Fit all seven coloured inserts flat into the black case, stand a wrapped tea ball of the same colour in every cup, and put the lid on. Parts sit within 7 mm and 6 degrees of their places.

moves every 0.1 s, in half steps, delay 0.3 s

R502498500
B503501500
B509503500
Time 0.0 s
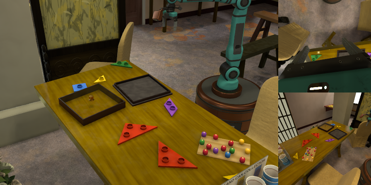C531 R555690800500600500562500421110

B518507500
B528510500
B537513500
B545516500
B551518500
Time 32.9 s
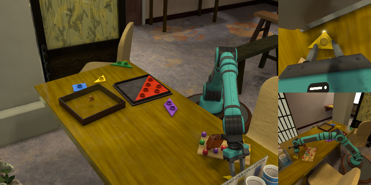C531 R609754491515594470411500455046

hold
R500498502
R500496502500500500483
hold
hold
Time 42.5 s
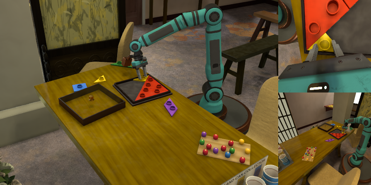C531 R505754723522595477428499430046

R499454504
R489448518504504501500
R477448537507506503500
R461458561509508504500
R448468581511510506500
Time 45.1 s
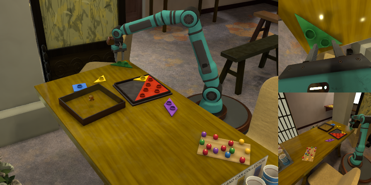C531 R459752792500600499411500455046

R500524502
R502518502
R502510500
R502504500
hold
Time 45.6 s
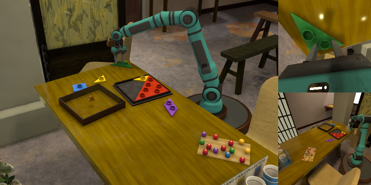C531 R459757792500600500410500456046

R502498500502500502482
hold
hold
R502496500500500500500
hold
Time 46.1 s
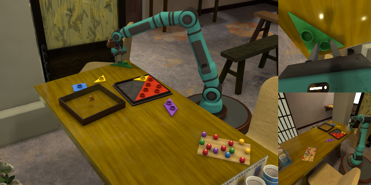C531 R459758792500600501410500456034

R502488500500500500492
R504476497500498500500
R505460485500490500500
R506450470500478500500
R510444445500468500500
R512446424500462500500
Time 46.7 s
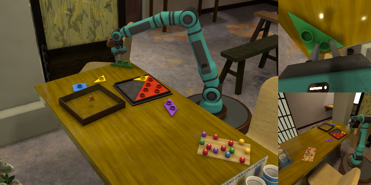C531 R459756792500600501411500455035

R515456409498458500500
R514472404498456500500
R516484401498456500500
R515492399500456500500
R515494399500458500500
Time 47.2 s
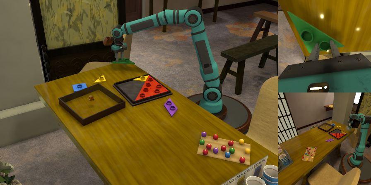C531 R460746777500600501426501432035

R517496399500458500500
R517496401498458498500
R516496401498456498500
R516498401498456500500
R515498399500456500500
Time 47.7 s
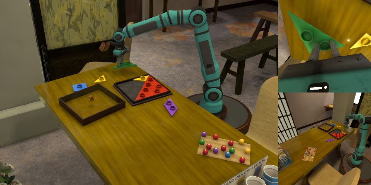C531 R463745754500600501454501411035

R515496399500456500500
R515496399500458500500
R516496401498458500500
R516496401498458500500
R516496401498456500500
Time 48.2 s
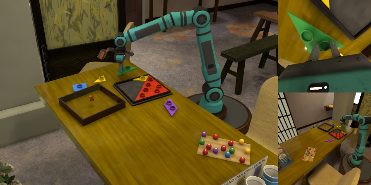C531 R466745731500600501488501401035

R516498401500456500500
R516496401500456500500
R514496406500458498500
R511496422498462498500
R509498441498466498500
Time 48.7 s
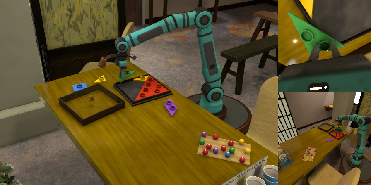C531 R469745708499600501523501403035

R506502466498478500500
R505504483500488500500
R503508495
R502508500
R502508502
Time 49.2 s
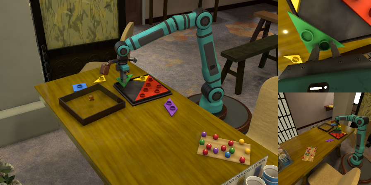C531 R471745694500600501547501412035

R502504502
hold
hold
R504498499
hold
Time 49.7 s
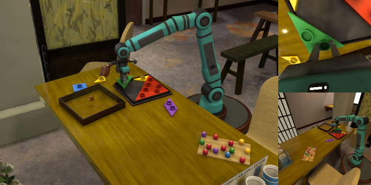C531 R471747694500600501548501412035

hold
R502502500498498502500
R502508498
R502514498
R502518498
R502520500
R502520500
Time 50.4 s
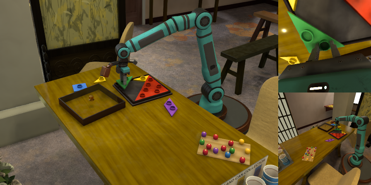C531 R471749693499600500549500413035

R502516500
R500512500
R498508502
R498504502
R500502502
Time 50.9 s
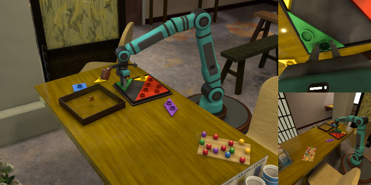C531 R471754693499600500549500413035

R502500500
R502500500
R502500500500500500511
hold
hold
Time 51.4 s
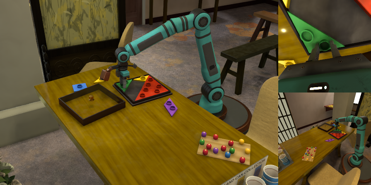C531 R471755694499600500549500413035

hold
R502496500
R502488500
R502478500
R502462500
R504450499
R513444493
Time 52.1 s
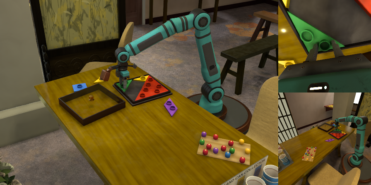C531 R470755694499600500549500413046

R528444484500498500500
R551452468
R572464453
R590480440500498500500
R600490436
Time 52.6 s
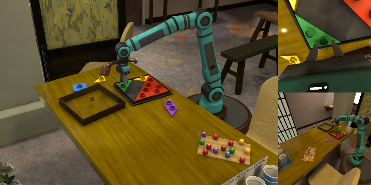C531 R472745692499600500549500413046

R605496433
R605496433500498500500
R605496433
R603498433
R603498433500498498500
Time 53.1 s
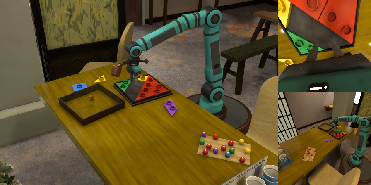C531 R492741680499600500550501413046

R603498433
R603504433
R603510433498498498500
R603522433
R602532436
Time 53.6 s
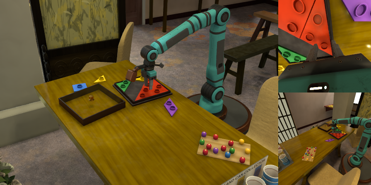C531 R515741664499600501551501414046

R591540442500498500500
R576542451
R553534467
R531524482
R513512493
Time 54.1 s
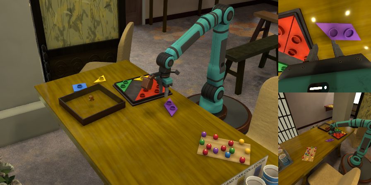C531 R538747649499600501552501415046

hold
hold
R500498502
hold
R500498502500498500500
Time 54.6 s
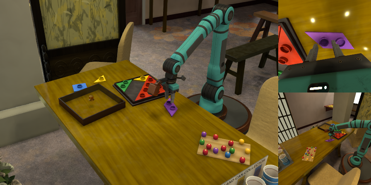C531 R545752644499600501553501415046

hold
R500504502
R500514500
R500522500498500498500
R500524500
R500520502
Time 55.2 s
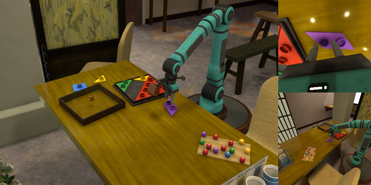C531 R545753644500600501554501416046

R502514502
R502508502
hold
hold
R500498502500500500483
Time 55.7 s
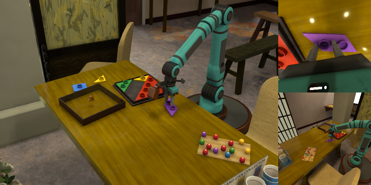C531 R545758644500600500554500416046

hold
hold
hold
hold
R500488500500500500492
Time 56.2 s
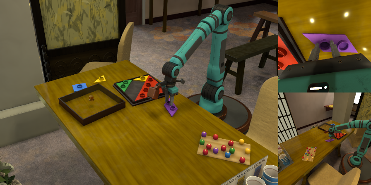C531 R545758644500600500554500416035

R498478502
R487462509500498500500
R473450517500496500500
R447440531500494500500
R426438541500492500500
R408444550500492500500
R399456556500490502500
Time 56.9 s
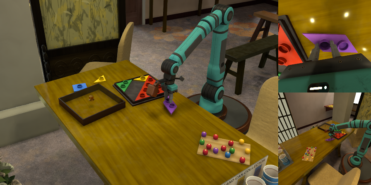C531 R543753645501600500555500416035

R395474559500492502500
R396486561500492502500
R395496559500492502500
R395498559500490502500
R395498559500490502500
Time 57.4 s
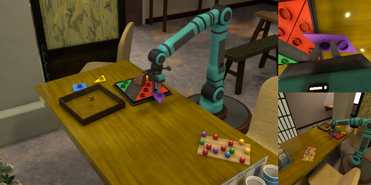C531 R522742656501600500560499420035

R395498559500490500500
R399498556500492500500
R406498553500492502500
R427500543500492502500
R449502530502492502500
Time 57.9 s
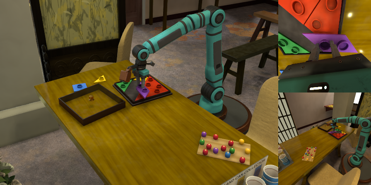C531 R498742670501600499566499425035

R472506516
R489514506
R498520500
R502520500
R502516500498500500500
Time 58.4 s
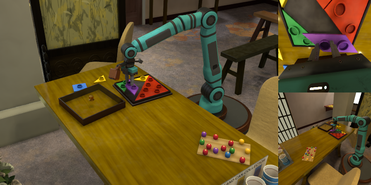C531 R482742679500600500570500429035

R504512499
hold
R502502500
hold
hold
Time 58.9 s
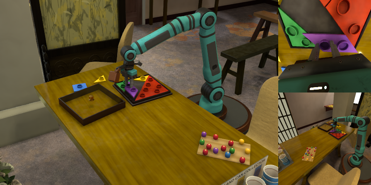C531 R481747679500600500570500429035

hold
R502500502
R502506502500500498500
R502514502
R502518502
R502520502
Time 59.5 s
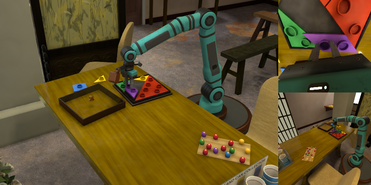C531 R481748679500600500570500429035

R502520500
R500516498
R500512498
R500506498
R500504498
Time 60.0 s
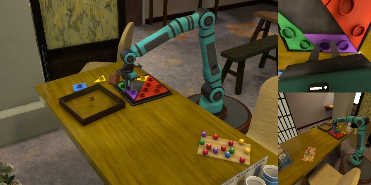C531 R481752679501600500570499429035

R500502498
R500502498
hold
R502500500500500500511
R502498500
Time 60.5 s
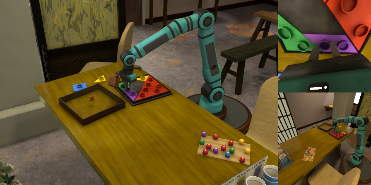C531 R481755679501600500570499429035

hold
hold
hold
R502488500
R502478500
R502462500
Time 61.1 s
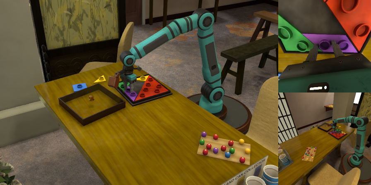C531 R481755679501600500570499429046

R498450500
R485442505502502502500
R465440509
R438446514500504500500
R414456519500506500500
